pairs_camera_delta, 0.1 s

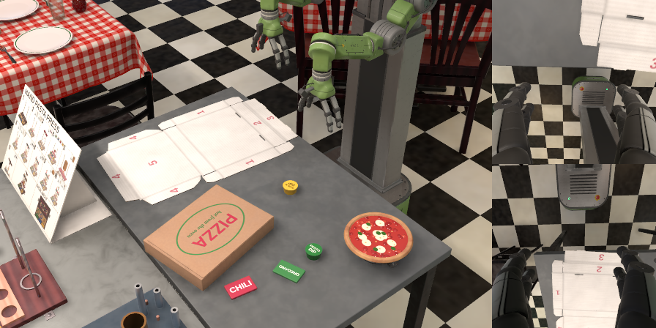R 85 -384 2139, 3 77 64, 59 50 -64, 126, tips 18 -74 147, 18 74 147, -18 74 147, -18 -74 147. L 241 -158 1986, 3 77 64, -59 -50 64, 126, tips 18 74 147, 18 -74 147, -18 -74 147, -18 74 147. Base. Camera 1241, -3 -77 -63

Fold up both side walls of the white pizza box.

R: position x=-3 y=-1 z=+2 rotation rx=-0.1 ry=+0.1 rz=-0.1 index index_x=+0 index_y=+0 index_z=+0 middle middle_x=+0 middle_y=+0 middle_z=+0 | L: position x=-2 y=-1 z=+1 rotation rx=-0.1 ry=+0.1 rz=-0.1
